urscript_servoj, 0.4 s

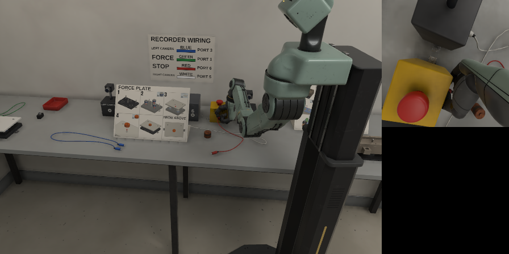R joints 87 43 66 15 -105 123, 207 -686 857, 72 -30 -62, -55 30 -78, 0, tips 16 41 127, 25 65 131, 8 54 75, -14 52 67. Torso joints 578. Base. Camera 413 886 1720, -2 -86 -51, -100 2 0
servoj([1.5135, 0.7479, 1.1559, 0.2537, -1.8256, 2.1451])
rq_move(255)
set_thumb([0.016, 0.041, 0.127])
set_index([0.025, 0.065, 0.131])
set_middle([0.008, 0.054, 0.075])
set_ring([-0.014, 0.052, 0.067])
set_torso([0.578])
set_base([0.000, 0.000, 0.0000])

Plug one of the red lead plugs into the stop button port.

servoj([1.5115, 0.7526, 1.1506, 0.2540, -1.8273, 2.1439])
set_thumb([0.024, 0.058, 0.120])
set_index([0.029, 0.048, 0.120])
set_ring([-0.013, 0.052, 0.068])
set_base([0.000, 0.000, 0.0005])
